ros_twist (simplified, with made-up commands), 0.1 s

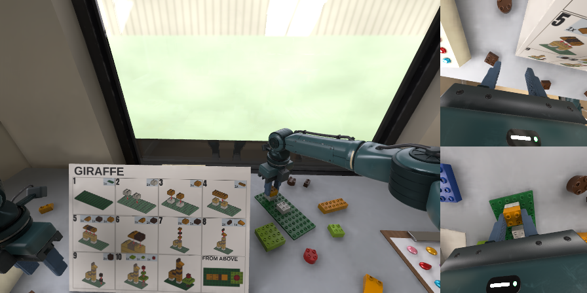R 598 -163 785, 1 -1 -100, 50 -86 1, 31. L 289 372 850, 1 0 -100, 1 -100 0, 51. Base. Camera 118 4 1254, 86 4 -52, 4 -100 0

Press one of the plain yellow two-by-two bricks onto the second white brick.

right_twist: {linear: {x: 0.001, y: 0.001, z: -0.047}, angular: {x: 0.00, y: 0.00, z: 0.00}}
right_gripper: {position: 0.000}
left_twist: {linear: {x: 0.000, y: 0.000, z: 0.000}, angular: {x: 0.00, y: 0.00, z: 0.00}}
left_gripper: {position: 0.051}
cmd_vel: {linear: {x: 0.000, y: 0.000}, angular: {z: 0.00}}
